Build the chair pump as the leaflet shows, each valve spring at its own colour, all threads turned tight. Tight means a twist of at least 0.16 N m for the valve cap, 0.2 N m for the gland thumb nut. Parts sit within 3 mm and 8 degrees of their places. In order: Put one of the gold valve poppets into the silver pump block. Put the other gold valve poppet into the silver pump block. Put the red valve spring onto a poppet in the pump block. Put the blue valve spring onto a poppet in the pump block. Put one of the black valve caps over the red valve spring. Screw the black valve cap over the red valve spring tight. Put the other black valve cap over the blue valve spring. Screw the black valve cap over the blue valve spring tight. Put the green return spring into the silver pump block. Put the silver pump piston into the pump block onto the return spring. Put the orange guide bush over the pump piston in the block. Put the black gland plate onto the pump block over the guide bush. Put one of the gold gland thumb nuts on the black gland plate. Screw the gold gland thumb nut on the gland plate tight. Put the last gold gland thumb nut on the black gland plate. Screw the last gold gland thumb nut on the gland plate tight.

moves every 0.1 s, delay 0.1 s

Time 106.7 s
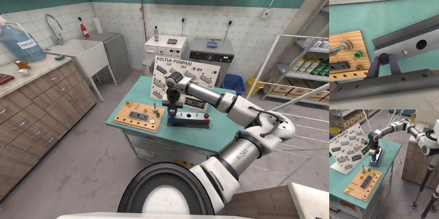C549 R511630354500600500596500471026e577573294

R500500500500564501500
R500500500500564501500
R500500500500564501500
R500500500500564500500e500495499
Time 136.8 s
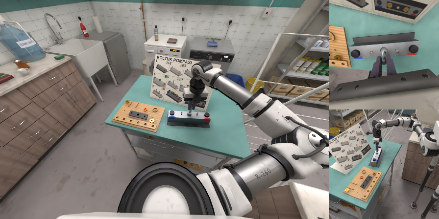C549 R537616352500600500600500508013e585567277

hold
hold
R500505500
R500511500
R500514500
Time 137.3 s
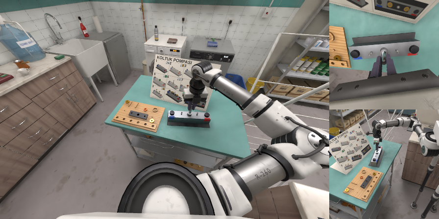C549 R537617352500600500600500508013e585568277

R500512500
R500509500
R500506500
hold
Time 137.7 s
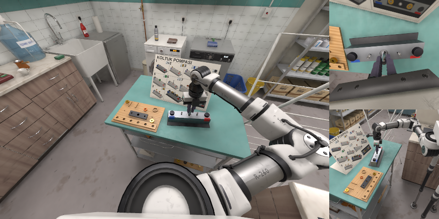C549 R537623352500600500600500508013e585570277

hold
hold
R500500500500500500524
hold
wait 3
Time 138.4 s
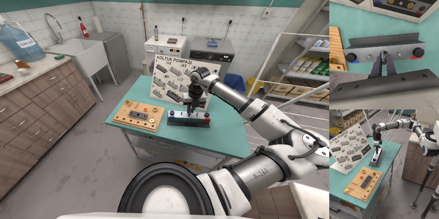C549 R537624352500600500600500508013e585571277

hold
hold
hold
R500496500
R500490500
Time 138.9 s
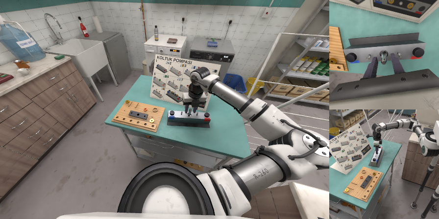C549 R537623352500600500600500508037e585571277

R498481500
R494474501
R482476505
R466485510500499500500
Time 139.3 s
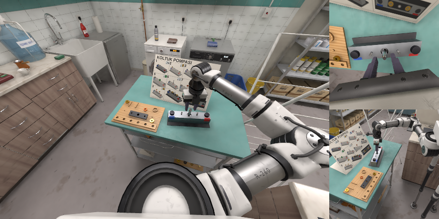C549 R536617352500600500600500508037e584567278

R454497514
R448504516500499500500
R447508515500499500500
R447511515
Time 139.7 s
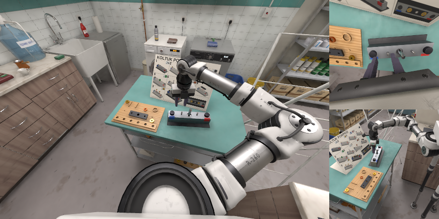C549 R519614357500600500600500509037e578564290

R448513515500499500500
R449516515
R449517515500499501500e469510537
R450518514e467511535
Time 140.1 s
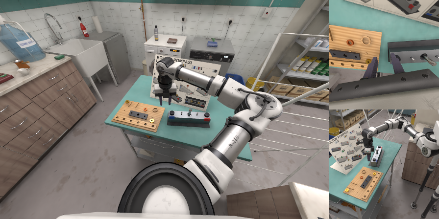C549 R498619363501600500599500510037e567564306

R451520514500499500500e467512532
R453522514501499500500
R458522512
R466521510501499500500
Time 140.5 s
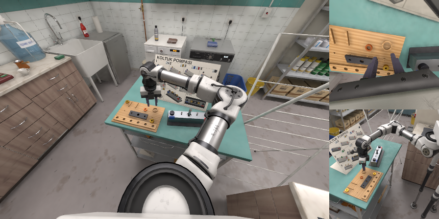C549 R478627369500600499599500511037e553569320

R476519507
R486517504
R494512502
R498506500
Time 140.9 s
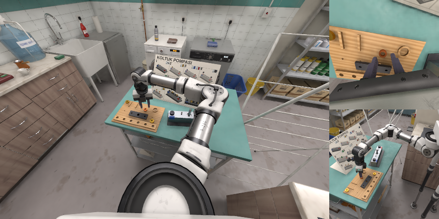C549 R468635372500600500599500512037e544573326

hold
hold
hold
R500505501
R501511500
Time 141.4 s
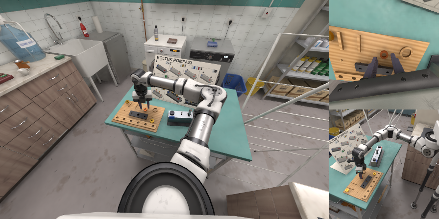C549 R467636372500600500599500512037e544573326

R501513500
R500510500
R500506500
R500504500
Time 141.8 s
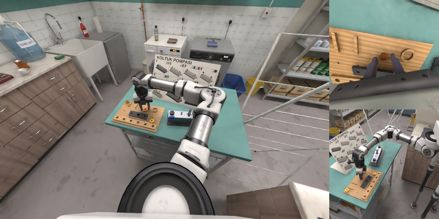C549 R467641372500600500599500512037e544575326

R500503500
hold
R500500500
hold
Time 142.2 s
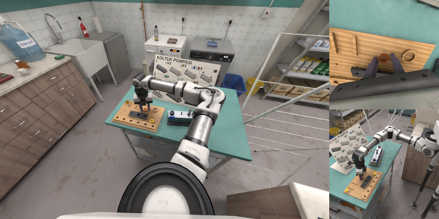C549 R467642372500600500599500512037e544576326

hold
R500500500500500500463
hold
hold
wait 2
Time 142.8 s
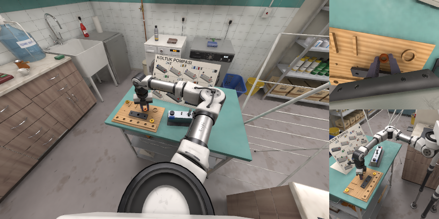C549 R467642372500600500599500512024e544576326

hold
R500496500
R500489500
R505481498
R515474496
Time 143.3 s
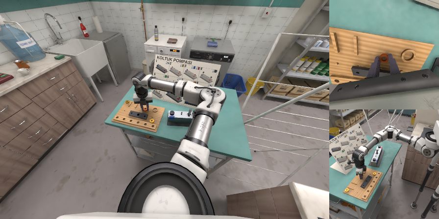C549 R467640372500600500599500512024e544575326

R528471492
R539470489
R547472486
R551474485
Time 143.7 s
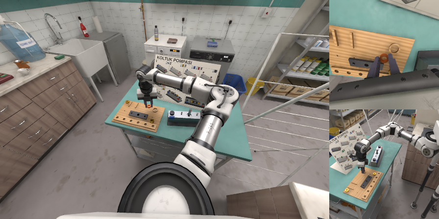C549 R477629369500600501599500512024e552569320

R553477485499500500500
R554479485
R555481485e532496461
R555482484
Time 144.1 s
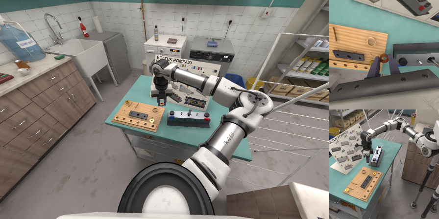C549 R498619363500600500599500512024e567564306

R555485484
R555487484
R551492485
R545497487
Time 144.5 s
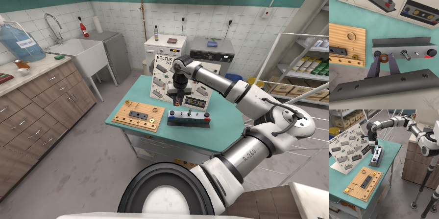C549 R520613357500600500599500512024e579563289

R534503490
R522508494
R511509497
hold
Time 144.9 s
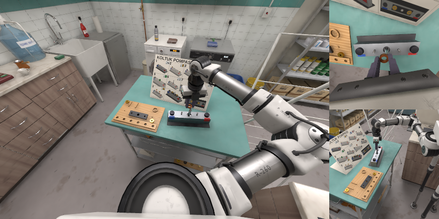C549 R535613352500600500599500512024e584564278

hold
hold
R501502499
R502504499
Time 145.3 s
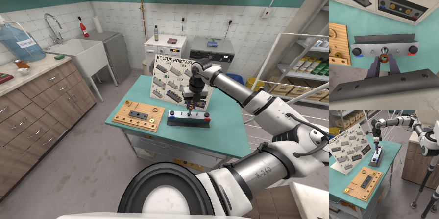C549 R536615352500600500599500512024e584565278

R502505499
R501505500
R500507500
R499508500
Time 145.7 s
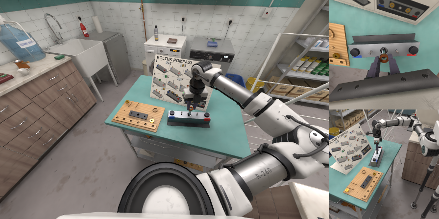C549 R537617352500600499599500512024e585566277

R499506500
hold
hold
hold
R501508501
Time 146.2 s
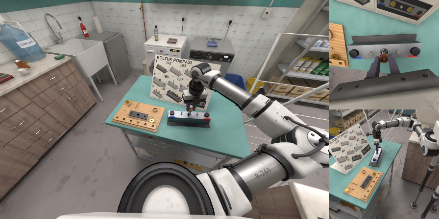C549 R536619352500600500599500512024e585567277

R501515501
R501520501
R500519500
R500515500
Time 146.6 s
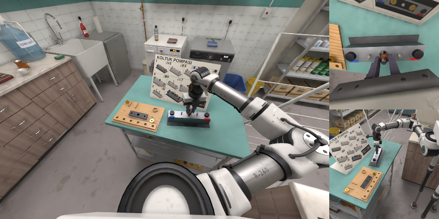C549 R537625352500600499599500512024e585569277

R500510500
R500506500
R500504500
R500504500
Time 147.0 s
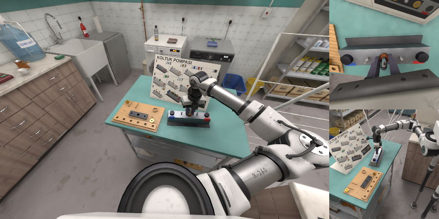C549 R537629352500600499599500512024e585572277

R500504500
R500503500
hold
hold
R500501500500500500510
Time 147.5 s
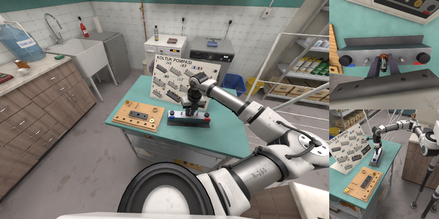C549 R537630352500600500599500512024e585572277

R500501500500500500509
hold
hold
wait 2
R500496500
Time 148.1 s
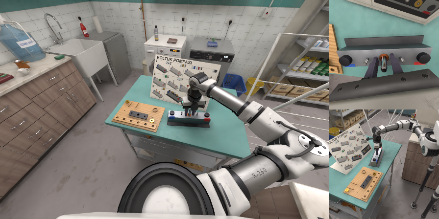C549 R537630352500600500599500512032e585572277

R500489500
R500477500
R500467500
R495460501500497500500
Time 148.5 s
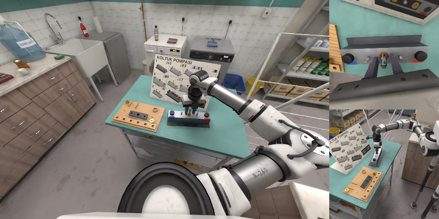C549 R537625352500600500599500512033e585570277

R485457502501493500500
R470464503502488499500
R455479504503482499500
R445495504504477498500
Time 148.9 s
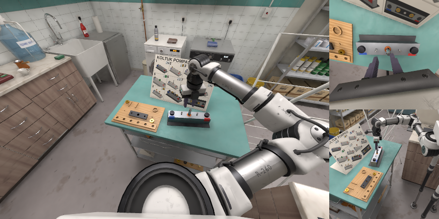C549 R531609353501600501598499521033e583562280

R442505505504476498500
R443510505504476497500
R443514505504476497500e477505539
R444516505504476497500e474507539
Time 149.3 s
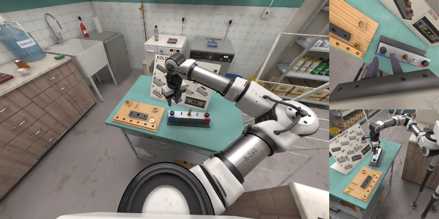C549 R508610355503600507586494551033e575560294

R444519505503477497500
R445520505503478497500
R446522504503478496500
R447524504503478496500
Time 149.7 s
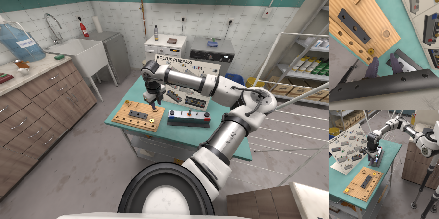C549 R486617357504599513564488576033e563562310

R449525504503479496500
R454526504503481496500
R462525503503484497500
R473522502502489498500
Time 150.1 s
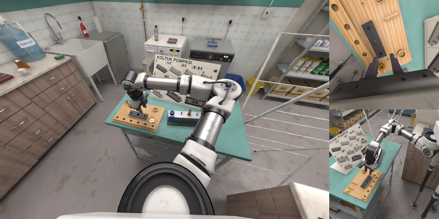C549 R465627358506598518539481590033e548564323

R484518501501493499500
R493513501
hold
R499502500500500500500
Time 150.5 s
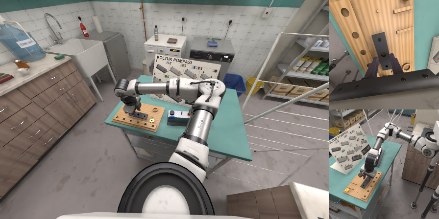C549 R457634359506598520527479594033e540567327

hold
R500500500
R501501500500500500510
R501505501501500500500
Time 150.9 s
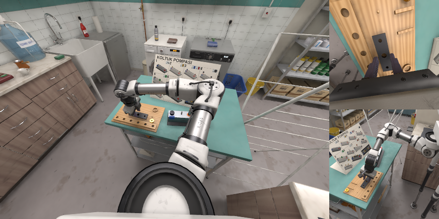C549 R457635359506598520527479594033e540568328

R501510502
R500511502501500500500
R500510502
R501507501
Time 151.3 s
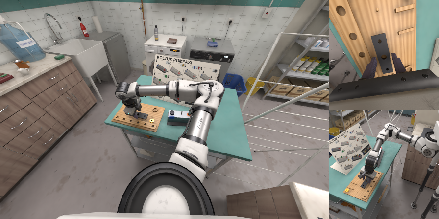C549 R457638360506598521527478594043e540569328

R501505501
hold
hold
hold
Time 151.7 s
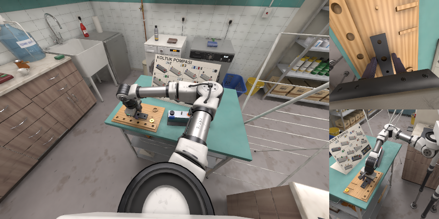C549 R458640360506597521527478594043e540570328

R500500500500500500460
R500500500500500500460
R500500500500500500460
hold
R500500500500500500464
hold
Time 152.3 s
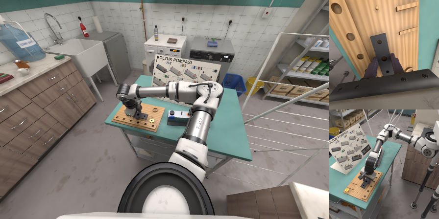C549 R458640360506598521527478594036e540570328

R500496500
R500489500
R503480500
R509472500500499500500
R521466498499498501500
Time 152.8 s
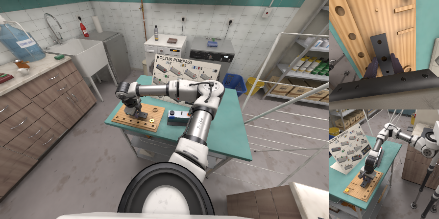C549 R458636360506597521527478594036e541568327

R533465497497497501500
R544468496496497500500
R550472495495497500500
R553476495495496500500
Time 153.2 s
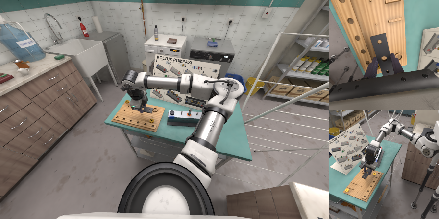C549 R470623359504598519524481595036e552562319

R555480495495496500500
R556484495495496500500e535502463
R557486495495496501500e532504462
R557489494495496501500e529506462
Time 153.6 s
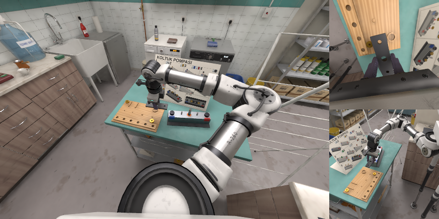C549 R492614357503599512518487597036e567560305

R558490494495496500500
R557493494496496500500
R556496494496496501500
R552500494496496501500
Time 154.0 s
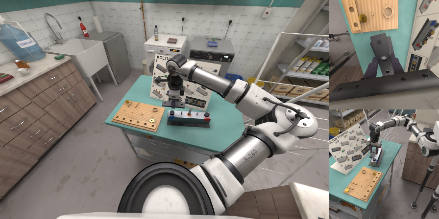C549 R515610354501600506513494599036e578562289

R545503495496496501500
R534507497497497500500
R521510498
R510510499499499499500
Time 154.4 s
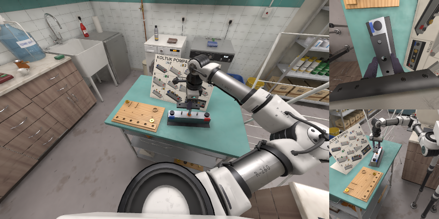C549 R533611352499600501507499600036e584565279

hold
hold
hold
R502502500e501498499
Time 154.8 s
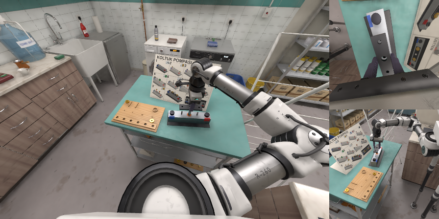C549 R536614352500600500507500600036e584566278

R503504500e502498497
R503504500
R501505499
R500508500
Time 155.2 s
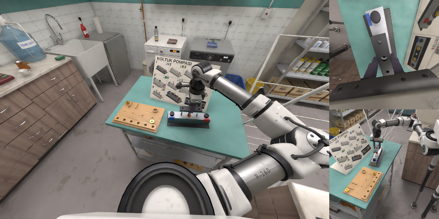C549 R537617352500600500507500600036e585568277

R499512500
R499509500
hold
hold
